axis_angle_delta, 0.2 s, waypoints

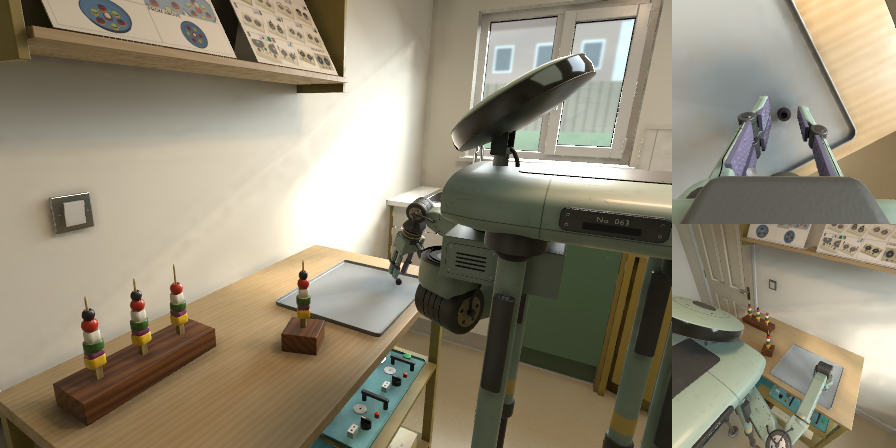R 504 -412 57, 30 -17 -94, -49 -87 0, 35. Base. Camera 32 809 574, 49 -83 -27, -86 -52 1

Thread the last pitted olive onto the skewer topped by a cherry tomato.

position: -0.1 0.0 -2.7; rotation: 0.01 0.14 0.99 0.7
base: -0.1 0.1 0.0
